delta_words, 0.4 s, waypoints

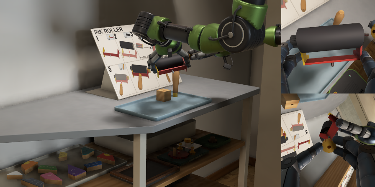R 194 288 1711, -96 20 -19, 9 -41 -91, 17, tips 0 -17 145, 12 16 146, -12 16 146. L 105 318 1661, 7 75 66, 99 -11 2, 111, tips 0 69 146, 12 -68 147, -12 -52 147. Base. Camera 473, 0 25 97, 100 -1 0

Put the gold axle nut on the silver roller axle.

R left 1 down 4 near 3 cw 1 close 15t500509497i500492497m500491496 L up 1 tipaway 0 close 15t500475504i500523504m500522499 B500500500
